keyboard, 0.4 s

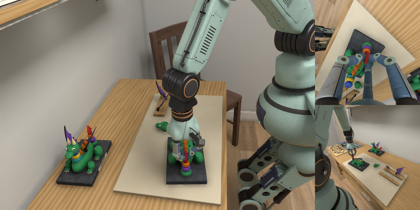R 37 572 597, 1 100 0, -100 1 7, 3, tips 0 -12 146, 6 5 144, -5 5 144. Base. Camera 684, -4 54 84, 100 8 0

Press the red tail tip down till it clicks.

> z18 thumb 0 2 -1 index 1 -1 0 middle -1 0 0
